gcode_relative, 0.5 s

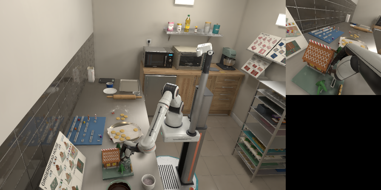R 538 394 64, 43 8 -90, 25 -97 3, 4, tips 21 47 177, 22 84 179, 9 61 93, -14 60 83, -31 58 75. Base. Camera 558 1387 1100, -12 -88 -46, -99 11 6

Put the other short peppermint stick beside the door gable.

G91 G1 X-7.1 Y0.4 Z12.8 A0.0 B0.0 C0.0 S3.6
M100 (middle) 0.2 1.5 7.5
M100 (ring) 0.2 -1.5 8.2
M100 (little) 0.1 -0.5 5.7
